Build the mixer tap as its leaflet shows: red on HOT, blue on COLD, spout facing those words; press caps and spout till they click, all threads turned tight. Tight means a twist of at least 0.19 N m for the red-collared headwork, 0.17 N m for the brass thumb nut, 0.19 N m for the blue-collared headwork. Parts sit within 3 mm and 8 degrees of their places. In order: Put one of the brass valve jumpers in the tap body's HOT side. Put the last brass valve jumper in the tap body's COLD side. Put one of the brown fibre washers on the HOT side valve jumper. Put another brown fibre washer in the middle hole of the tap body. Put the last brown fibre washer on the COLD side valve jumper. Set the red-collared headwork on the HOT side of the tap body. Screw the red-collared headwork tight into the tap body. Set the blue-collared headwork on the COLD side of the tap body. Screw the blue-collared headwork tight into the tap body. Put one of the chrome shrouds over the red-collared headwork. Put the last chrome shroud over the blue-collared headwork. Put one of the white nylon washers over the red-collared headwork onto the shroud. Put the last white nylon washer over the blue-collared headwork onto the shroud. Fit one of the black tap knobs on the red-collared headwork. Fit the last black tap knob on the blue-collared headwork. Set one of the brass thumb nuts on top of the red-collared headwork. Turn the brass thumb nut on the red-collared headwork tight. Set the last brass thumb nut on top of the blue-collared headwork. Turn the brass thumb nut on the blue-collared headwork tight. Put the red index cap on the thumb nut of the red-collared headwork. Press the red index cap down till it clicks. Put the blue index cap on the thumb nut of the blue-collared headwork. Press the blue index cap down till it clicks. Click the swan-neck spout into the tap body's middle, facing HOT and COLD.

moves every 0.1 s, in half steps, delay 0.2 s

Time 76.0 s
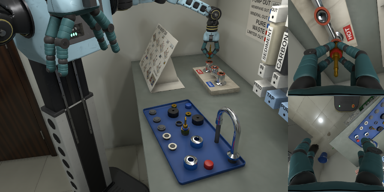C531 R469536353500600500561500580112t519434631i519566631m481566631r481434631e394477337 L585615547500600499405500530003t519510630i519490630m481490630r481510630e517527536

Lm501512495r501487494
L497496497t499494498i501511495m501511495r501488495
Li501510496m501510496r501489495
Lt499495498i501510496m501510496r501489495
Li501509496m501509496r501490495
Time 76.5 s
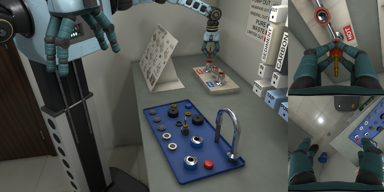C531 R469536353500600500561500580112t519434631i519566631m481566631r481434631e394477337 L585615547500600500405500530002t519509630i519491630m481491630r481510630e517527536

Lt499496499i501508497m501508497r501491497
Li501507497m501507497r501492497
Lt499497499i501507497m501506497r501493497
L496498499t499498499i501504498m501504498r501494497
L496508499t499499499i501503499m501503499r501496498
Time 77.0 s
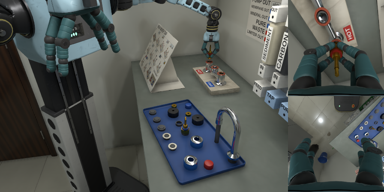C531 R469536353500600500561500580112t519434631i519566631m481566631r481434631e394477337 L585615546500600499405500530003t519510630i519490630m481490630r481510631e517527536

L496518501502500501500i501502500m501502500r501497499
L496524501t499498499i501505498m501504498r501495498
L496522501t500495498i501509496m501509496r501491496
L496518501i501509496m501509496r501490496
L496514499t500494498i501509496m501509496r501489496
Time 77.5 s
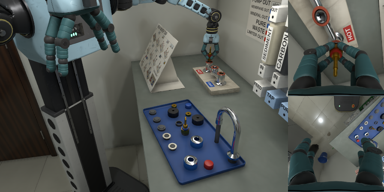C531 R469536353500600500561500580112t519434631i519566631m481566631r481434631e394477337 L585618547500600500405500530004t519510630i519490631m481489630r481510630e518527535

L496510499t499494498i501510496m501510496r501489495
Li501510496m501510496r501489495
L498502499t499496499i501509497m501509497r501490496
Lt499497499i501508497m501507497r501492497
Li501506498m501506498r501493498
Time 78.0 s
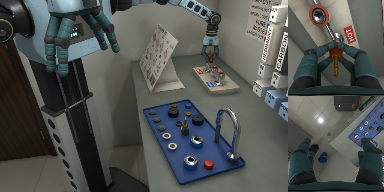C531 R469536353500600500561500580112t519434631i519566631m481566631r481434631e394477337 L585621547500600500405500530003t519509630i519490630m481490630r481509630e520528533

Lt499498499i501504498m501504498r501495498
Lt499499500i501503499m501502499r501496499
Lt499500500i501502499m501502499r501497499
L498498499500508500500i501501500m501501500r501498499
L498498499500546500500i501501500m501501500r501499499
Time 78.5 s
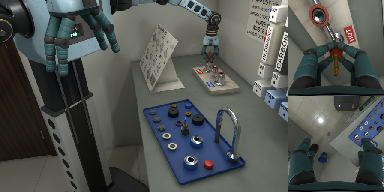C531 R469536353500600500561500580112t519434631i519566631m481566631r481434631e394477337 L585621547500600500405500530004t519510630i519490631m481489630r481510631e520528533

L496498499500588500500t500501500i501501500m501500500r501499499
L496498499501624498500i501501499r501498499
L496498499500640500500i501502499m501501499r501498499
L496498499500646500500t499498499i501505498m501504498r501494498
L496498499500648500500t500495498i500509496m500508497r500491496
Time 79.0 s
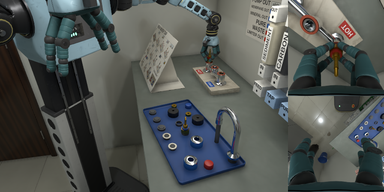C531 R469536353500600500561500580112t519434631i519566631m481566631r481434631e394477337 L585621547500600500427500569006t519511630i519489631m481489630r481511631e520528533

L496498499500650500500t500493497i500512495m500511496r500488495
L496498499500650500500t500492497i500513494m500512495r500487494
L496498501500650500500t499493497m500511495
L498498501500648500500t499494498i500511495m500509496r500488495
L498498501500648500500t499495498i500510496m500508496r500490496
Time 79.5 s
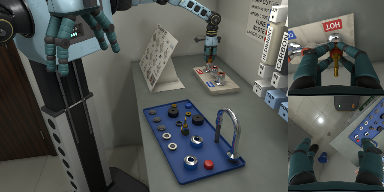C531 R469536353500600500561500580112t519434631i519566631m481566631r481434631e394477337 L585621546500600500519500598002t519509630i519490630m481491630r481510630e519528534

L498498499500648500500i500509496
L498498499500650500500t499496499i500508497m500507497r500491497
L498498499500650500500r500492497
L498498499500650500500m500506498
L496498499500650500500t500497499i500506497m500505498r500494497
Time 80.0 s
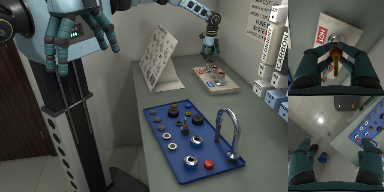C531 R469536353500600500561500580112t519434631i519566631m481566631r481434631e394477337 L585621546500600500593500537003t519509630i519490630m481491630r481510630e520528533

L496498499500650500500t500499499i500505498m500503499r500496498
L496498499500648500500i500503499m500502499r500497499
L498498501498648499500t499500500i500503499m500501500r500498499
L498498499498648499500t499498499i500505498m500504498r500495498
L498498499498650499500t499495498i500509496m500507497r500491496
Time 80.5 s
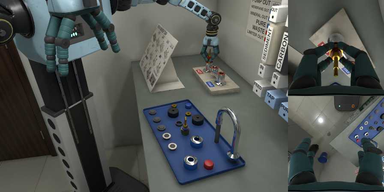C531 R469536353500600500561500580112t519434631i519566631m481566631r481434631e394477337 L585621547499600500581501441004t519510630i519489631m481490630r481511631e520528533

L498498499501650498500
L498498499501650498500i500509496m500508497r500490496
L498498499500648500500t499495498i500510496m500509496r500489496
L498498499500648500500
L498498499500648500500r500490496
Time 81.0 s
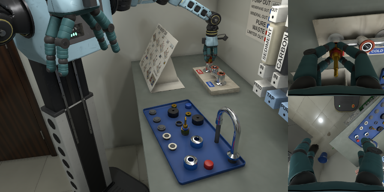C531 R469536353500600500561500580112t519434631i519566631m481566631r481434631e394477337 L585621547500600500494500400003t519509630i519490630m481491630r481510630e520528533

L496498499500650500500
L496498499500642500500i500509496m500508497r500491496
L496498499500606500500t500496498m500507497
Li500508497r500492497
hold
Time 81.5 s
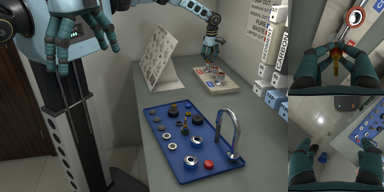C531 R469536353500600500561500580112t519434631i519566631m481566631r481434631e394477337 L585621547500600500413500450003t519509630i519490630m481491630r481510630e520528533

Li500509496r500491496
Lt499495498i500511495m500509496r500490495
Lr500489495
hold
Lt499499499i500506497m500504497r500495497
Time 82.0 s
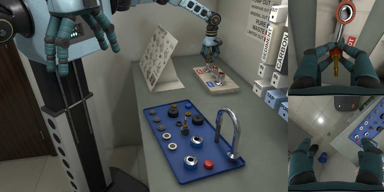C531 R469536353500600500561500580112t519434631i519566631m481566631r481434631e394477337 L585621547500600500406500466003t519509630i519490630m481491630r481510630e520528533

Lt499506501i500496500m500495500r500504500
Lt499511501i500490501m500489501r500511501
Lt500511501i500489501m500489501r500511501
Lt500508501i500489501m500489501r500511501
Lt500503501i500495501m500495501r500504501
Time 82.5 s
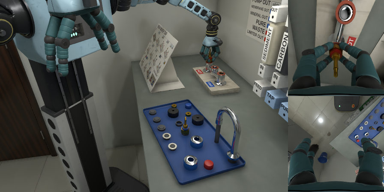C531 R469536353500600500561500580112t519434631i519566631m481566631r481434631e394477337 L585621546500600500406500466016t518517630i519485631m481485630r481515631e520528533

Li500499500m500499500r500501500
L498498501500494500500t500499500m500501500
L498496499500456500500
L498494499500412500500
L498494499500376500500
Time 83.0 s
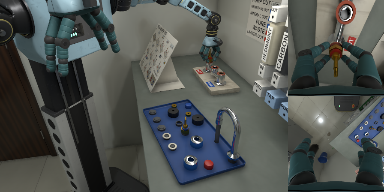C531 R469536353500600500561500580112t519434631i519566631m481566631r481434631e394477337 L585621547500600500406500465027t518521631i519478631m481478631r481521631e520528533

L498494499500360500500
L498496499500354500500
L496498499500352500500
L496498499501352498500
L496498499501352498500
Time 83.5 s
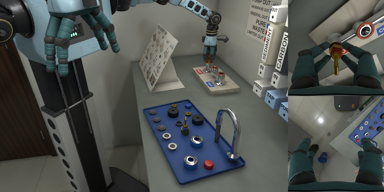C531 R469536353500600500561500580112t519434631i519566631m481566631r481434631e394477337 L585621547499600500463500407026t518521631i519478631m481479631r481521631e520528533

L496498499500350500500
L498498501500350500500
L498498499500350500500
L498498499500352500500
L496498499500352500500
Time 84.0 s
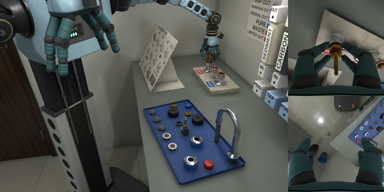C531 R469536353500600500561500580112t519434631i519566631m481566631r481434631e394477337 L585621547500600500559500419026t518521631i519478631m481479631r481521631e520528533

L498496499500352500500
L496498499500350500500
L496498499500350500500
L498498499500350500500
L498498499500350500500
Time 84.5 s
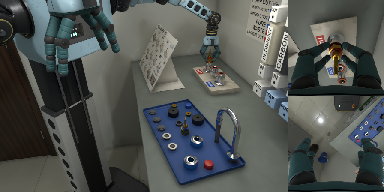C531 R469536353500600500561500580112t519434631i519566631m481566631r481434631e394477337 L585621547500600500600500506026t518521631i519478631m481479631r481521631e520527533

L498498501500350500500
L496498499500352500500
L496496499500352500500
L496498499500352500500
L498498499500350500500
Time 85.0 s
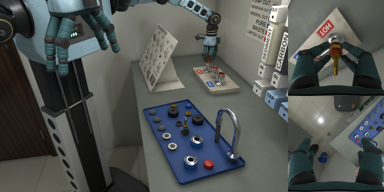C531 R469536353500600500561500580112t519434631i519566631m481566631r481434631e394477337 L585621547500600500548500588026t518521631i519478631m481479631r481521631e520527533

L498498499500350500500
L498498499500350500500
L496498501500358500500
L496498499500396500500
L496498499500440500500
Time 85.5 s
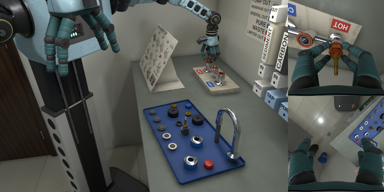C531 R469536353500600500561500580112t519434631i519566631m481566631r481434631e394477337 L585621547500600500452500588026t518521631i519478631m481479631r481521631e520527533

hold
hold
hold
hold
Lt500495500i500505500m500505500r500495500
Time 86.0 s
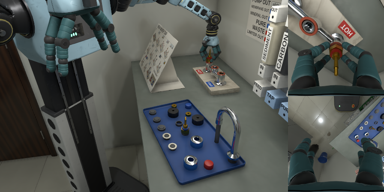C531 R469536353500600500561500580112t519434631i519566631m481566631r481434631e394477337 L585621546500600500424500565026t518521631i519478631m481479631r481521631e520527533

Lm500510500
Lt500495500i500505500m500504500r500495500
Lt500495500i500505500m500505500r500495500
Lt500495500i500505500m500504500r500495500
Lt500496498i500505498m500506498r500495498
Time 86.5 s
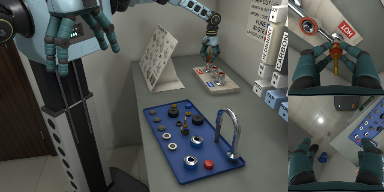C531 R469536353500600500561500580112t519434631i519566631m481566631r481434631e394477337 L585621546500600500424500565016t518516631i519483631m481485631r481516631e520527533

Lt500487494i500520491m500520491r500480491
Lt500484492i500525487m500525487r500475487
L498496499500506500500i500521489r500478489
L498496501498544499500t500489495i500519490m500520489r500480490
L498496501498588499500t499490496i500517492m500518491r500482491
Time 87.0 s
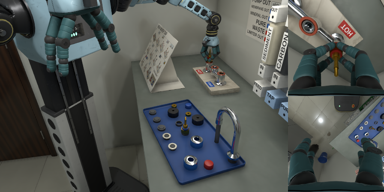C531 R469536353500600500561500580112t519434631i519566631m481566631r481434631e394477337 L585621546500600500424500565001t519508629i519491629m481491630r481510629e520527533

L498496501498624499500t499492496i500515492m500516492r500484492
L498496501500640500500
L498496499501648498500
L498496499501650498500t499491496i500517491m500517491r500483491
L498496499500650500500
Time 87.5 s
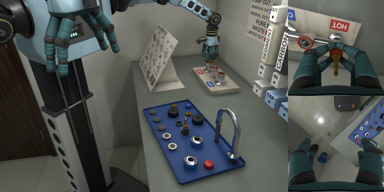C531 R469536353500600500561500580112t519434631i519566631m481566631r481434631e394477337 L585621547500600500478500598001t520508629i519491629m481491629r481509629e520528533

L498496501500650500500
L498496499500650500500
L498496499500650500500t499492496i500516492m500516492r500484492
L498496499500650500500
L498496499500650500500
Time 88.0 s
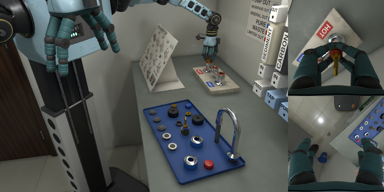C531 R469536353500600500561500580112t519434631i519566631m481566631r481434631e394477337 L585621546499600500571501570001t520508629i519491629m481491629r481509629e520528533

L498496499500650500500i500515493r500485493
L498496499499650498500
L498496499499650498500
L498496499498648499500
L498496499500648500500t499493497i500514493m500515493
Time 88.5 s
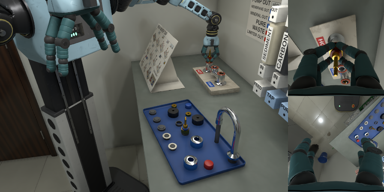C531 R469536353500600500561500580112t519434631i519566631m481566631r481434631e394477337 L585621547499600500597501477001t520508629i519491630m481491630r481510629e520528533

L498496499500650500500
L498496499501650498500
L498498499501650498500m500515493r500486493
L498498499500650500500m500514493
L498496499500650500500t499494497i500513494r500487494
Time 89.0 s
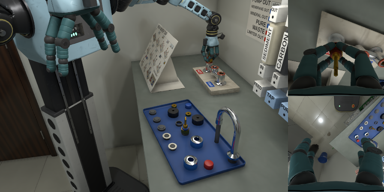C531 R469536353500600500561500580112t519434631i519566631m481566631r481434631e394477337 L585621547500600500533500405001t520508629i519491630m481491630r481510630e520528533

L498496499500650500500m500513493
L498496499498650499500
L498498499500650500500
L498496499500642500500t499492497i500514493m500514493r500485493
L498496499500604500500m500515492r500484492
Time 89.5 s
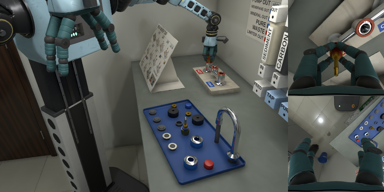C531 R469536353500600500561500580112t519434631i519566631m481566631r481434631e394477337 L585621547500600500437500422001t519508629i519491629m481491630r481510630e520527533

L498496499500560500500
L498496499500526500500
Lt499494497i500511494m500512494r500488494
Li500512494r500487494
Lt499496498i500509496m500509496r500490496
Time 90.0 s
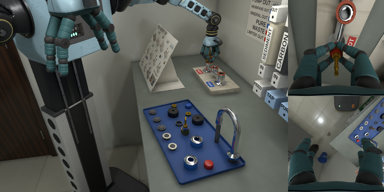C531 R469536353500600500561500580112t519434631i519566631m481566631r481434631e394477337 L585621547500600500406500467001t520508629i519491629m481492629r481510630e520528533

Lt499497499i500506497m500506497r500493497
Lt499500500i500502499m500502499r500497498
Lt499507501i500494501m500494501r500504500
Lt499511501i500489501m500489501r500509501
L496498499t499511501i500489501m500488501r500510501
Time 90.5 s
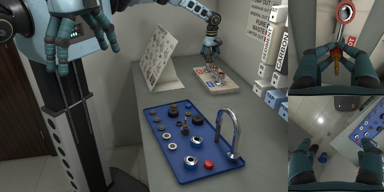C531 R469536353500600500561500580112t519434631i519566631m481566631r481434631e394477337 L585621547500600500405500468004t519510630i519490629m481490630r481512630e520528533

Lt500508501i500492501r500509501
Lt500503501m500496501r500504501
Li500499500m500499500r500501500
L498498501500492500500t500499500
L498496501500454500500
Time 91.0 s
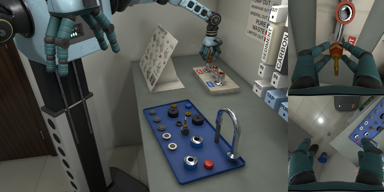C531 R469536353500600500561500580112t519434631i519566631m481566631r481434631e394477337 L585621546500600500405500468027t519522631i519479631m481479631r481522631e520528533

L498496499500412500500
L496496499500376500500
L496498499500360500500
L496498499500354500500
L496498499501352498500
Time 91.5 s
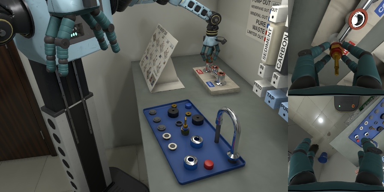C531 R469536353500600500561500580112t519434631i519566631m481566631r481434631e394477337 L585621547500600500429500430026t519521631i519479631m481479631r481521631e520528533

L498498499501352498500
L498498499500350500500
L498498499500350500500
L496498499500350500500
L496498499500352500500
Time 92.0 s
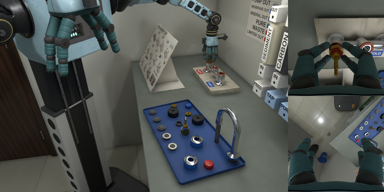C531 R469536353500600500561500580112t519434631i519566631m481566631r481434631e394477337 L585621547500600500521500402026t519521631i519479631m481479631r481521631e520528533

L496496499500352500500
L498496499500352500500
L498498499500350500500
L498498499502350501500
L496498499500350500500
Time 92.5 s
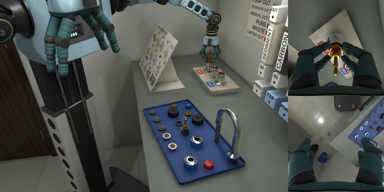C531 R469536353500600500561500580112t519434631i519566631m481566631r481434631e394477337 L585621547500600500594500465026t519521631i519479631m481479631r481521631e520528533

L496498499500352500500
L496498499500352500500
L498498501500352500500
L498498501500350500500
L498498501500350500500
